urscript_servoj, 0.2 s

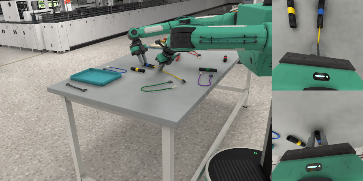R joints 82 46 -86 65 111 -98 66, 654 -358 20, -32 34 -88, -73 -68 0, 20. L joints 92 -3 -104 89 -114 52 52, 552 -245 17, 33 -44 -84, -78 -62 1, 4. Torso joints 593. Base. Camera 594 1148 466, 8 -92 -39, -100 -6 -6
servoj([1.4298, 0.8045, -1.4932, 1.1268, 1.9333, -1.7084, 1.1542]) # right
rq_move(208) # right
servoj([1.6109, -0.0586, -1.8200, 1.5510, -1.9875, 0.8992, 0.9145]) # left
rq_move(245) # left
set_torso([0.593])
set_base([0.000, 0.000, 0.0000])

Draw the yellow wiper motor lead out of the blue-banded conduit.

servoj([1.4324, 0.8055, -1.4945, 1.1240, 1.9256, -1.7065, 1.1519]) # right
rq_move(254) # right
servoj([1.6107, -0.0654, -1.8198, 1.5472, -1.9938, 0.9090, 0.9359]) # left
rq_move(254) # left
set_base([0.000, 0.000, -0.0005])
